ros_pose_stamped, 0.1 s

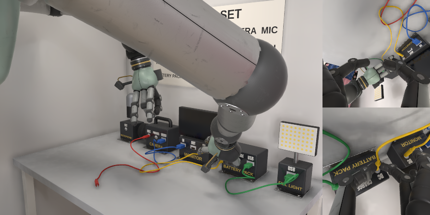R 708 68 53, 54 55 -64, -37 84 40, 2, tips 0 -7 143, 23 77 145, 0 13 145, -23 79 145. L 523 174 195, 18 -20 -96, 77 63 1, 23, tips 0 21 129, 23 -102 129, 0 -19 131, -23 -103 129. Base. Camera 65 -567 395, 53 82 -20, 84 -54 0
right_pose: {position: {x: 0.7084, y: 0.0676, z: 0.0527}, orientation: {x: -0.111, y: 0.899, z: 0.264, w: 0.333}}
right_gripper: {position: 0.0023}
right_thumb: {thumb_x: 0.0000, thumb_y: -0.0073, thumb_z: 0.1427}
right_index: {index_x: 0.0230, index_y: 0.0772, index_z: 0.1449}
right_middle: {middle_x: 0.0000, middle_y: 0.0127, middle_z: 0.1451}
right_ring: {ring_x: -0.0230, ring_y: 0.0794, ring_z: 0.1445}
left_pose: {position: {x: 0.5231, y: 0.1743, z: 0.1951}, orientation: {x: 0.425, y: 0.895, z: -0.052, w: 0.125}}
left_gripper: {position: 0.0232}
left_thumb: {thumb_x: 0.0000, thumb_y: 0.0214, thumb_z: 0.1291}
left_index: {index_x: 0.0230, index_y: -0.1022, index_z: 0.1291}
left_middle: {middle_x: 0.0000, middle_y: -0.0195, middle_z: 0.1307}
left_ring: {ring_x: -0.0230, ring_y: -0.1025, ring_z: 0.1289}
base: {forward: 0.0000, left: 0.0000, turn_left: 0.000}

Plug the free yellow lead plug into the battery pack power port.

right_pose: {position: {x: 0.7191, y: 0.0698, z: 0.0559}, orientation: {x: -0.107, y: 0.897, z: 0.263, w: 0.339}}
right_gripper: {position: 0.0000}
right_thumb: {thumb_x: 0.0000, thumb_y: 0.0143, thumb_z: 0.1305}
right_index: {index_x: 0.0230, index_y: 0.0776, index_z: 0.1448}
right_middle: {middle_x: 0.0000, middle_y: -0.0223, middle_z: 0.1234}
right_ring: {ring_x: -0.0230, ring_y: 0.0771, ring_z: 0.1455}
left_pose: {position: {x: 0.5244, y: 0.1749, z: 0.1943}, orientation: {x: 0.424, y: 0.895, z: -0.053, w: 0.125}}
left_gripper: {position: 0.0231}
left_thumb: {thumb_x: 0.0000, thumb_y: 0.0220, thumb_z: 0.1289}
left_index: {index_x: 0.0230, index_y: -0.1023, index_z: 0.1291}
left_middle: {middle_x: 0.0000, middle_y: -0.0194, middle_z: 0.1308}
left_ring: {ring_x: -0.0230, ring_y: -0.1019, ring_z: 0.1294}
